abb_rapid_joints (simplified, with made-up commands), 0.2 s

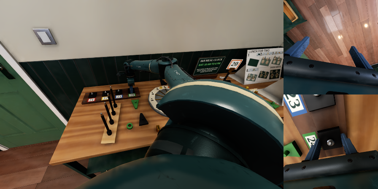R joints 81 57 -95 53 -85 76 -52, 526 -515 30, 0 1 -100, 74 -67 0, 54. L joints -32 79 56 122 95 -115 32, 292 438 221, 0 0 -100, -12 99 0, 110. Torso joints 365. Base. Head -53 40. Camera 81 -68 503, 46 -61 -64, -80 -60 0
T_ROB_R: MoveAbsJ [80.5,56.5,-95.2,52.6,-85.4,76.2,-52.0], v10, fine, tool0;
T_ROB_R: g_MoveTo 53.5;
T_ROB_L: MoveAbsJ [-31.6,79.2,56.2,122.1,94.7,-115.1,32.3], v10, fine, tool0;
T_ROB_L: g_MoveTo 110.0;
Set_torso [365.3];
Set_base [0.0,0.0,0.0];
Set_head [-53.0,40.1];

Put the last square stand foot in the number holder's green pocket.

T_ROB_R: MoveAbsJ [80.3,56.5,-95.2,52.6,-85.5,75.9,-52.1], v10, fine, tool0;
T_ROB_R: g_MoveTo 39.5;
T_ROB_L: MoveAbsJ [-31.6,79.2,56.2,122.1,94.7,-115.1,32.2], v10, fine, tool0;
Set_base [0.1,0.1,0.0];
